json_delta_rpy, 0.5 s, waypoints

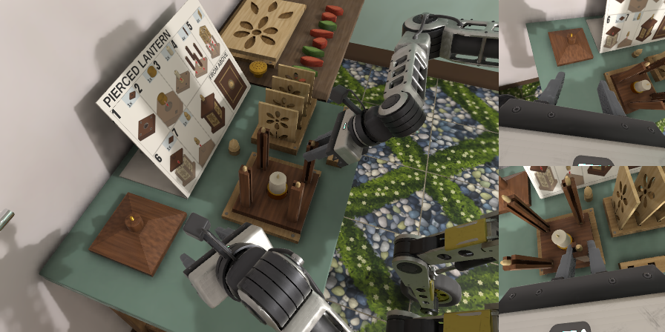R 490 -45 135, 66 -3 -75, -5 -100 0, 21. L 602 258 209, 62 -37 -70, -51 -86 0, 58. Base. Camera 451 463 746, 20 -56 -80, -95 -31 -2

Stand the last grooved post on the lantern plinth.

{"right": {"position": {"x": -0.1, "y": 0.1, "z": -1.7}, "rotation": {"roll": 0.0, "pitch": -0.1, "yaw": 0.0}, "grip": 0.32}, "left": {"position": {"x": -0.4, "y": 0.0, "z": 0.1}}}
